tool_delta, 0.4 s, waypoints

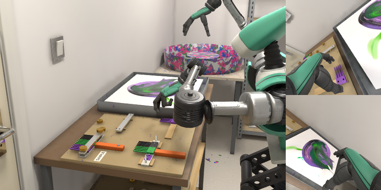R 271 244 1681, 0 100 0, -96 0 26, 96, tips 15 -12 123, 21 106 124, 4 106 125, -13 107 122, -28 104 102. L 111 508 1299, 0 100 -1, 99 0 -15, 85, tips 15 3 124, 24 -97 125, 6 -96 125, -9 -40 65, -21 -39 60. Base. Camera 577, 0 32 95, 100 0 0

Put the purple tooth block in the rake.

R500500500 L502500538501501501501t500500500i500500500m500500500r500500500l500500500 B500500500
